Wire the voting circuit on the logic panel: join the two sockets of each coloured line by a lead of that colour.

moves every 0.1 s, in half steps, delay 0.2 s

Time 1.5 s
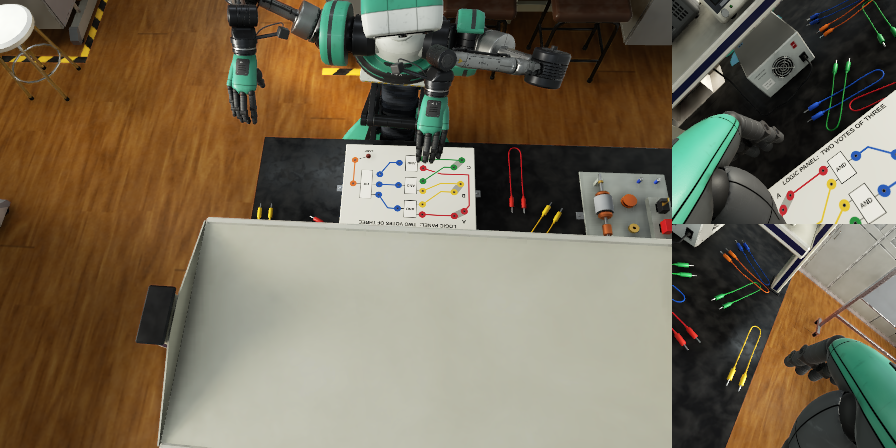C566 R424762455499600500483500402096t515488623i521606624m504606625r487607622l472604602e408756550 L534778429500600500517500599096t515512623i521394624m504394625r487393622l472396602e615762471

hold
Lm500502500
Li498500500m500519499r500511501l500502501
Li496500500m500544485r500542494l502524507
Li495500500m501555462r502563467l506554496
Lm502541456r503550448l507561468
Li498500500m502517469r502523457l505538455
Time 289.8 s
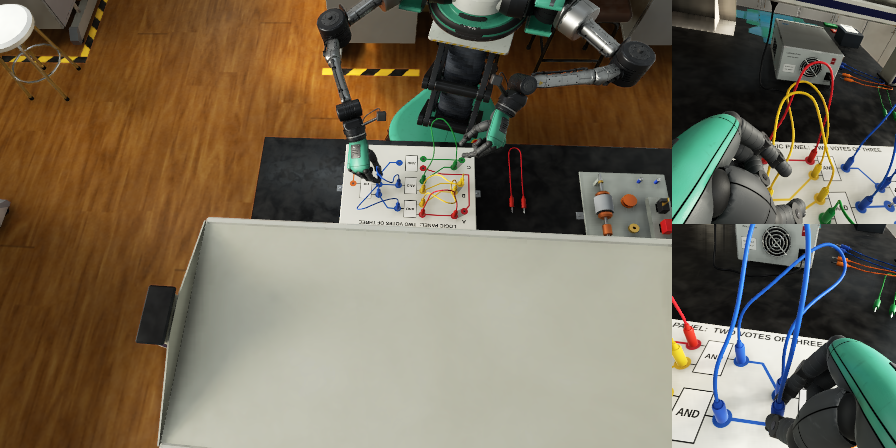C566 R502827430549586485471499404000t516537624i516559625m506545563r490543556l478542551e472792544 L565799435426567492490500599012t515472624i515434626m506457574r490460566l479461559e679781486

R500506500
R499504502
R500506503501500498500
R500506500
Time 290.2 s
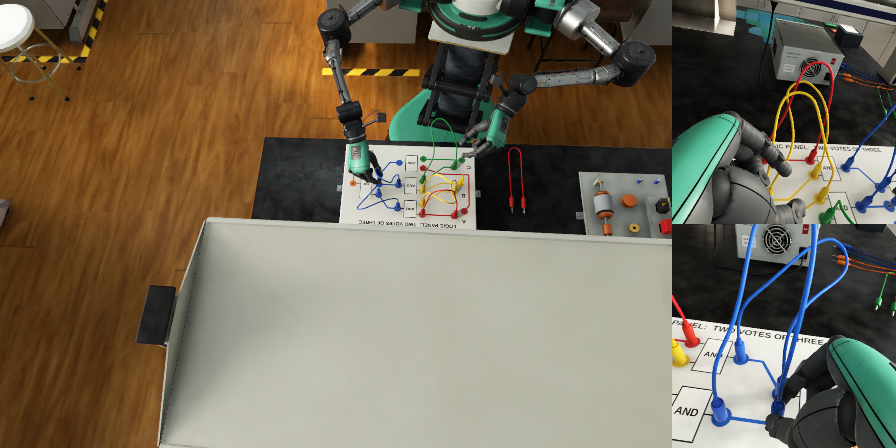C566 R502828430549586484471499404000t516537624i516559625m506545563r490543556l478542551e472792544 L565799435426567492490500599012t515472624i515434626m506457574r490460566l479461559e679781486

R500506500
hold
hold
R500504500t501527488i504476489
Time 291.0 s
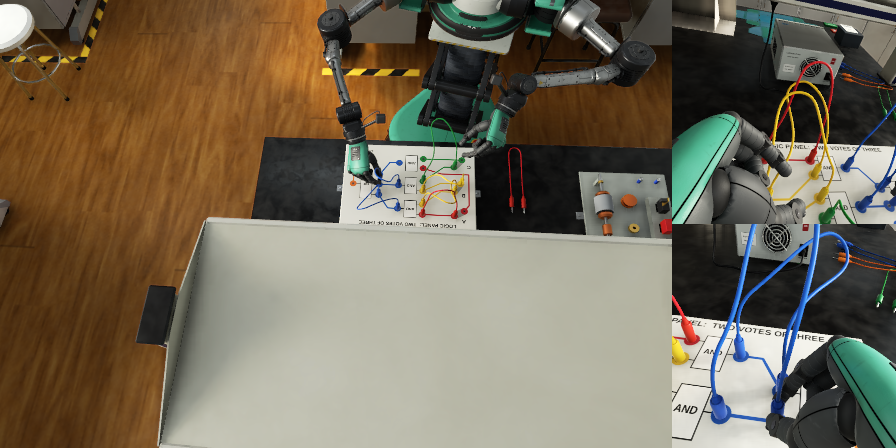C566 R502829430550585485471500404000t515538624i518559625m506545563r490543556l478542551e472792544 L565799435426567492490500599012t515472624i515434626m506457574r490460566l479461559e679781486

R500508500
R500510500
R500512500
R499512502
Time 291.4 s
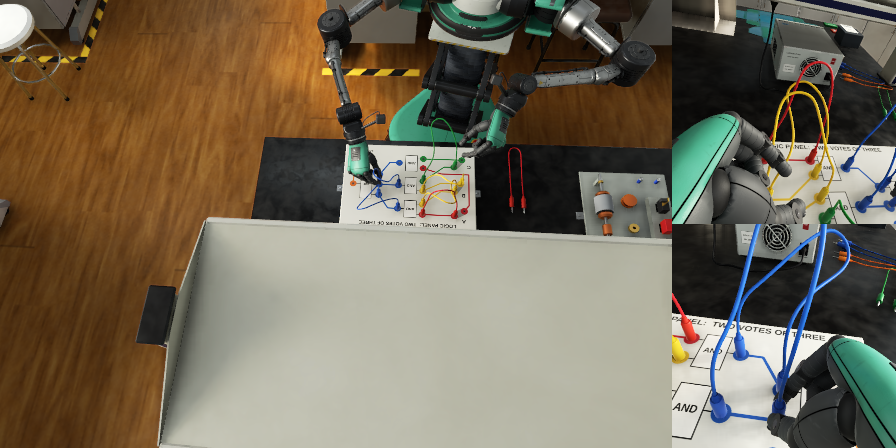C566 R502830430550585485471500404000t514538624i516559625m506545563r490543556l478542551e472793544 L565799435426567492490500599012t515472624i515434626m506457574r490460566l479461559e679781486

R499514502
R497516500
R497520500
R499522502
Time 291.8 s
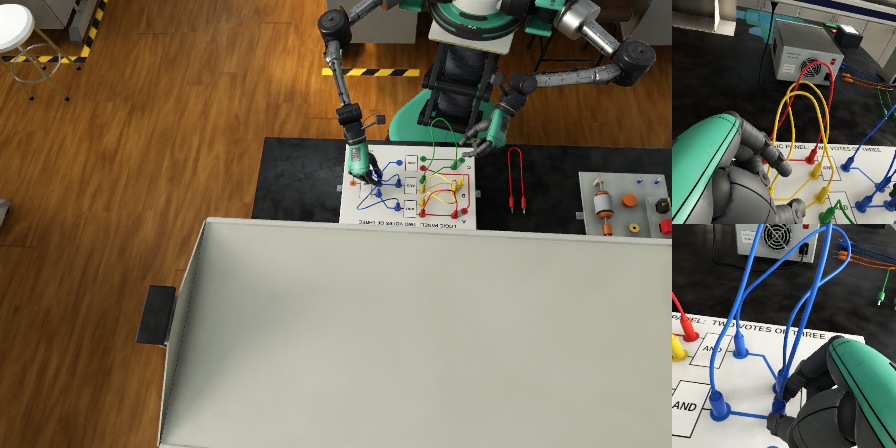C566 R502831430550585484471499404000t515538624i516559625m506545563r490543556l478542551e472793545 L565799435426567492490500599012t515472624i515434626m506457574r490460566l479461559e679781486

R499520502
R499520502
R499524502
hold
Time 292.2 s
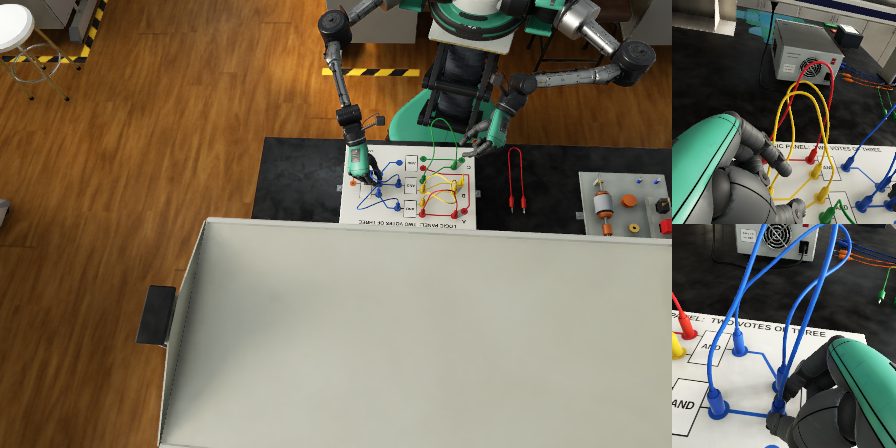C566 R502832430550585484471499404000t516538624i516559625m506545563r490543556l478542551e473794545 L565799435426567492490500599012t515472624i515434626m506457574r490460566l479461559e679781486

hold
R500510500
R500498500t502527487i504473487
R500498500t500510497i501490497
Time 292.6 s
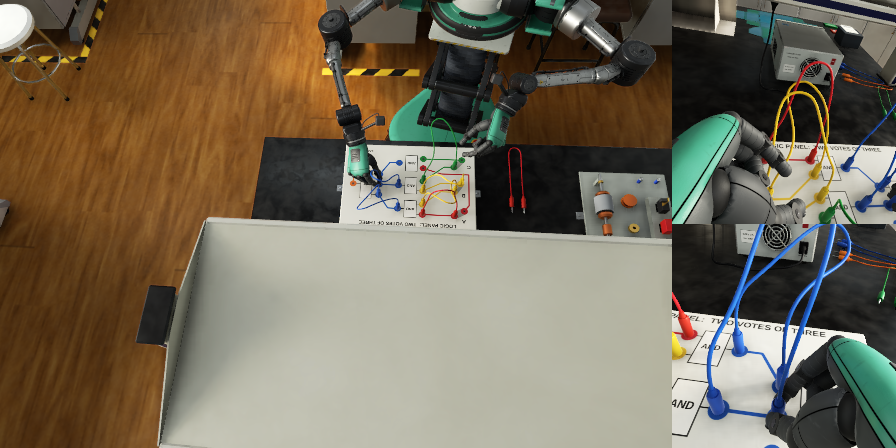C566 R502832430550585484471499404000t516538624i516559625m506545563r490543556l478542551e473794545 L565799435426567492490500599012t515472624i515434626m506457574r490460566l479461559e679781486

R500498500t501500500i499500500
R502498501t500499500i499501500
Rt501498500i500501500
Ri500501499
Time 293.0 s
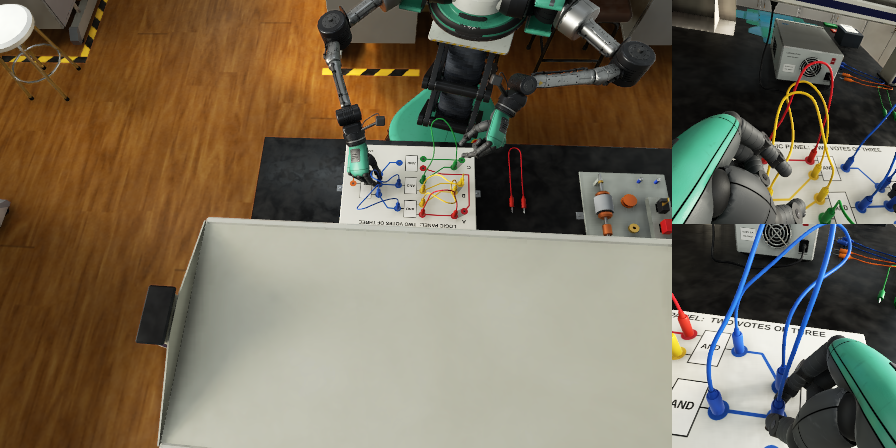C566 R502832430550585485471500404002t516536624i516561625m506545563r490543556l478542551e473794544 L565799435426567492490500599012t515472624i515434626m506457574r490460566l479461559e679781486

Rt500493500i500505500m500500502r500499501l500499501
Rt499493500i499507500m500501504r500497503l500500503
Ri499505500m500500505r500498506l500499504
Ri499500500m500498507l501497504
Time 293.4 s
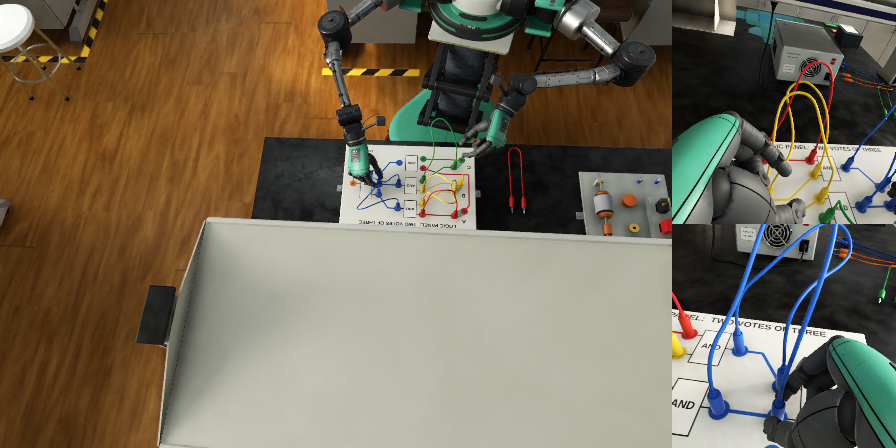C566 R502832430550585485471500404008t516532624i516564625m506545564r490542557l478541552e473794544 L565799435426567492490500599012t515472624i515434626m506457574r490460566l479461559e679781486

R497498500l501498505
R486490504m500499504r500500502 L503500500500502500500
R474478510499500502500m500500502r500500502 L508498499501506498500
R475462521496496505500m500500502r500500502l501500502 L516496500500510497500
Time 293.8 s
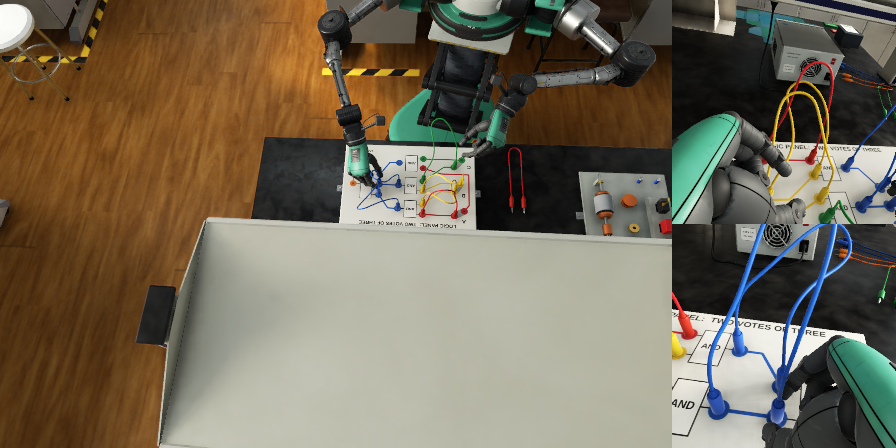C566 R502832430550585485471500404012t515528624i515567625m506543571r490540562l478539557e473794545 L565799435426567492490500599012t515472624i515434626m506457574r490460566l479461559e679781486

R488448534495492509500m500500502r500500502 L521496499498514496500
R515432552490484515500r500500502e471468546 L524496499498516493500
R538420568485478522500 L531496496498518493500t500504500i500497500
R551414578483476528500t500507499i501494499l500500499 L535496494496520492500t500505500i500496500
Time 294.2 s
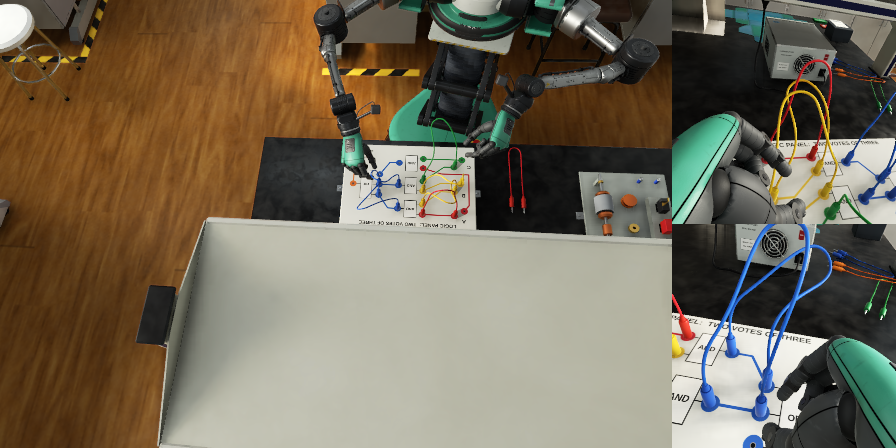C566 R498823436546587484475496403012t515528624i515566625m506543574r490540565l479539560e470791549 L569799434428569498498501600012t515472624i515434626m506457574r490460566l479461559e681781488

R556410580482474529500t500501500i500498500l500500499 L539498493496522492500
R559410580481472528500t501508498i501492498m500500499r500500499 L543500491499522492500
R565412576483472528500t500497500i500502500m500501500r500500501l500500501 L548504487499522492500
R574420568482472529500 L554506484496520492500
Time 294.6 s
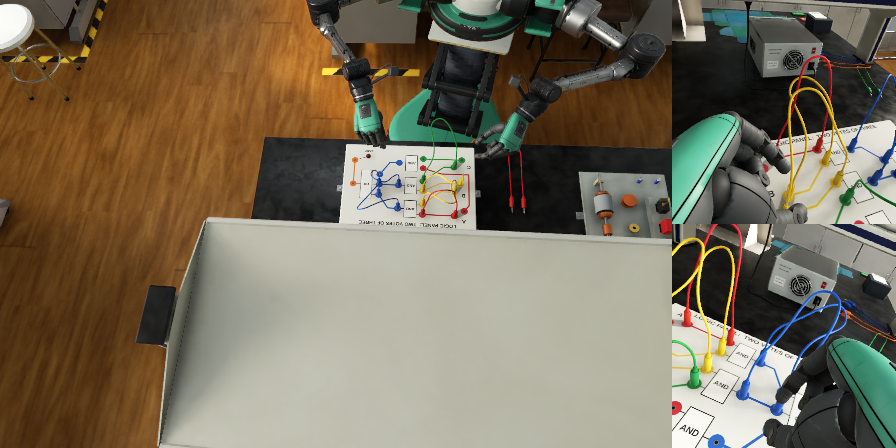C566 R508806451532593479495480402007t515531624i515563625m506543574r490540566l479539559e464785561 L576799434432573507513503599018t515476624i516430626m506457574r490460566l479461559e686780491

R581432559482470529500i499504501m500500501r500500501e498470509 L556508481496520492500
R591446546482470529500e504472488 L559510477498520493500
R601456534481470531500 L558510475498518493500
R611470521481470531500 L558516475498516493500
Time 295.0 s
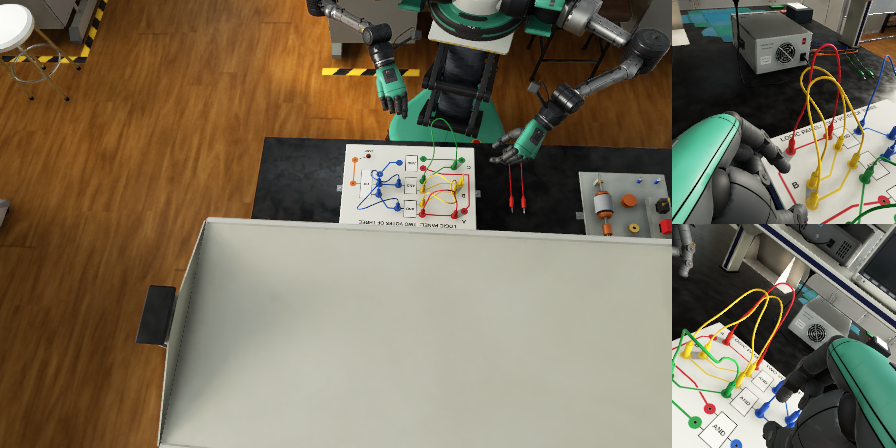C566 R523790465516594472519469407010t515529624i515565625m506544574r490540566l478539560e462779566 L588800430439577515527503596018t515477624i516430626m506457574r490460566l479461559e691781496

R616480508481472528500 L555518472498514493500
R622494497481472528500 L555520469498512496500
R628506489479472530500e551480406 L553522468498510496500
R626516479479472530500e560478407 L553522468498508496500
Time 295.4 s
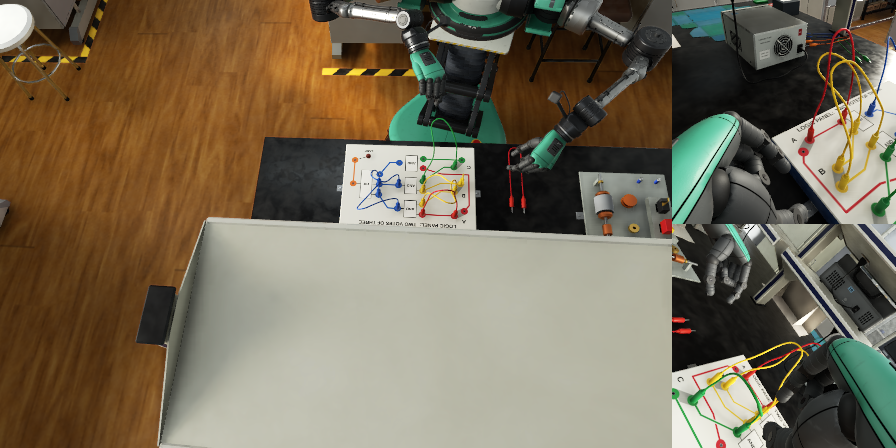C566 R546785468503592460545463419010t515529624i515565625m506543574r490540566l478539560e466775555 L600804425444580521538502592018t515477624i516430626m506457574r490460566l479461559e693781498

R620524470479472530500 L553522468498506496500
R613536460479472530500 L553520468500506497500e498498499
R608546450479472530500 L553522468500508497500
R598558440481472528500 L550522468498508496500
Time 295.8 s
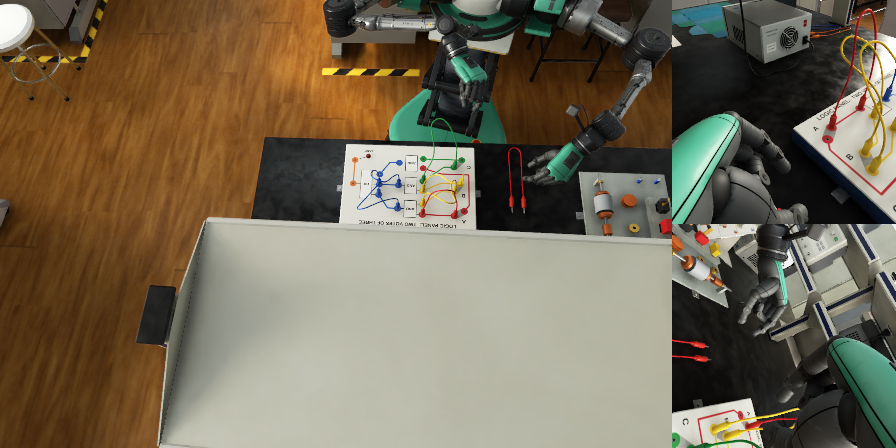C566 R571788462492585447568466435010t515529624i515565625m506543574r490540566l478539560e479771536 L611809418447582523543502590018t515477624i516430626m506457574r490460566l479461559e693783498

R587570431482472526500 L550524468498508496500
R573578423482474526500e573524453 L550520468498508496500
R563582420481476524500e569524460 L552522470500508497500
R559584419481476524500 L548520472500506497500
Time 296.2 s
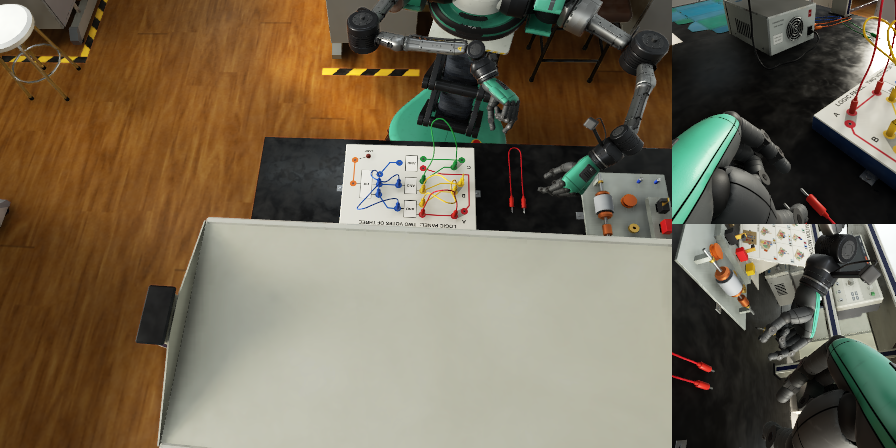C566 R591800448487575435585475454010t515529624i515565625m506543574r490540566l478539560e495773521 L622813412451583526549502587018t515477624i516430626m506457574r490460566l479461559e691784496

R557586418483476522500 L544518473498506496500
R557584418483476522500 L537514476498506496500
R553584420484478523500e590552479 L533514480
R547576428485480522500e584568490 L528512484498504499500
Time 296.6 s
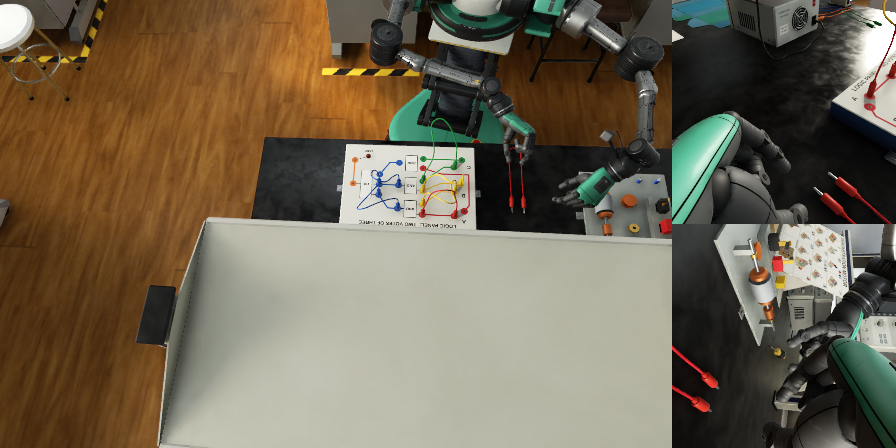C566 R604817431487564424595487472010t515529624i515565625m506543574r490540566l478539560e511778513 L632818406454584528553501585018t515477624i516430626m506457574r490460566l479461559e688785493

R539568441488484516500e572572499 L524510486498504499500
R520558465491490508500e548564504 L517508491
R505548484e521554509 L513504493500502497500
R497528495e507534508
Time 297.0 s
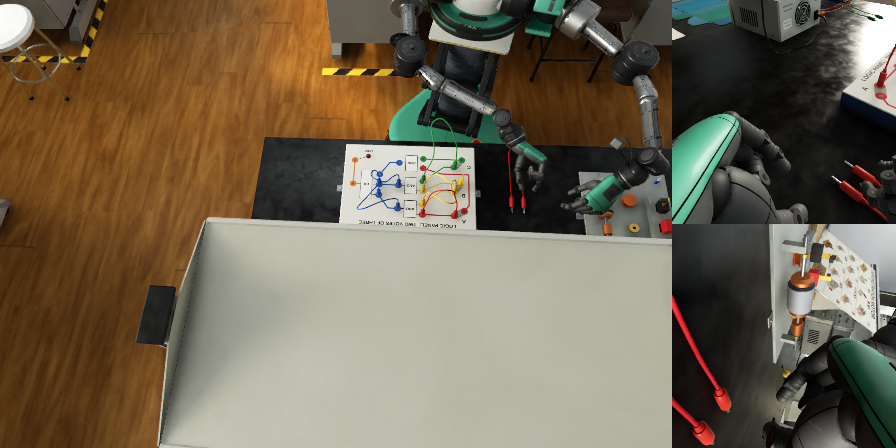C566 R614832417488554417599499486010t515529624i515565625m506543574r490540566l478539560e529790510 L638820403455585529556501583018t515477624i516430626m506457574r490460566l479461559e684786490

hold
hold
hold
hold
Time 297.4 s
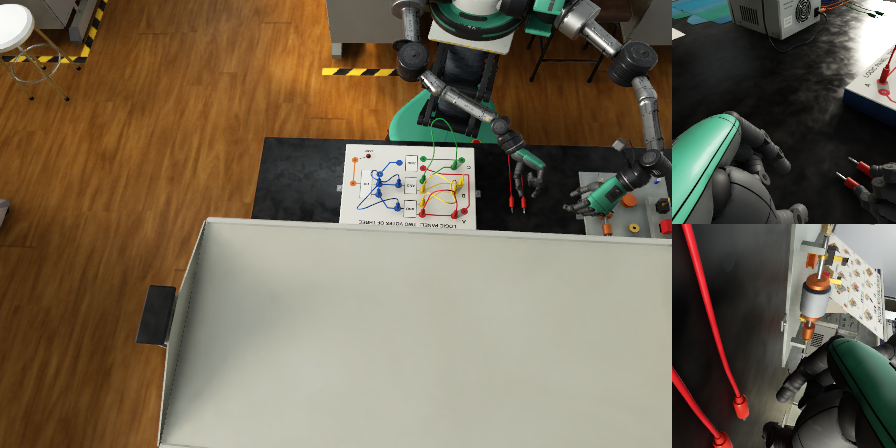C566 R614837416489553416599499486010t515529624i515565625m506543574r490540566l478539560e532797512 L639821402456585529556501583018t515477624i516430626m506457574r490460566l479461559e683786489

hold
R497506498502498501500
R495514493502496501500e503508502
R495520491502494501500e505516504
R496526492503494500500
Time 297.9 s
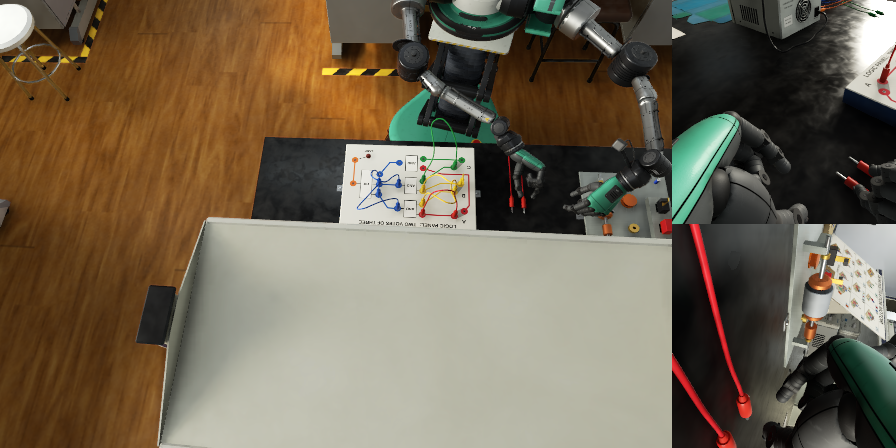C566 R613838415489554416599500487010t515529624i515565625m506543574r490540566l478539560e532797512 L639821402456585529556501583018t515477624i516430626m506457574r490460566l479461559e683786489

R497526495
R500524500
R503522502
R502516501
